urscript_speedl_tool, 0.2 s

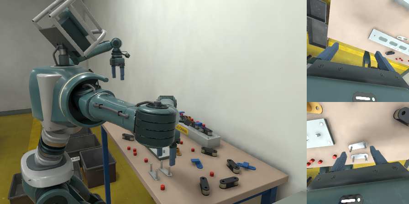R 46 405 746, 0 100 0, 53 0 -85, 71. L -224 187 1381, 0 100 0, 56 0 -83, 110. Base. Camera 1316, 0 25 97, 100 0 0

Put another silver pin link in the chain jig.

speedl(in_tool([0.001, -0.001, 0.081, 0.01, -0.02, 0.00]), a=5) # right
rq_move(89) # right
speedl(in_tool([0.000, 0.000, 0.000, 0.00, 0.00, 0.00]), a=5) # left
rq_move(0) # left
set_base([0.000, 0.000, 0.00])
